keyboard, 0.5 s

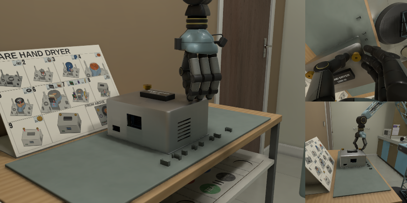R 121 190 913, 0 100 0, 38 0 -93, 36, tips 0 -31 176, 30 29 178, 0 28 178, -30 28 178. Camera 339, 0 24 97, 100 1 0

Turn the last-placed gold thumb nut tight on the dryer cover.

> e20 x26 thumb 0 8 0 index 0 -7 0 middle 0 -8 0 ring 0 -8 0
